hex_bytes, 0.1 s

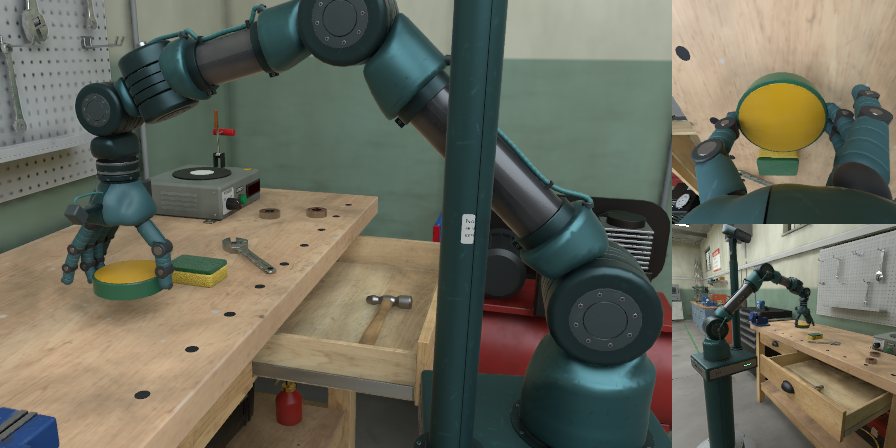R -311 332 866, 0 100 0, -96 0 28, 100, tips 0 -62 145, 35 82 143, 12 55 147, -12 56 147, -35 85 143. Camera 562, 0 28 96, 100 -1 0

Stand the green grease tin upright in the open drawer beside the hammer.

72679080780080080054D8008008008007D5818800800800800800800800800800
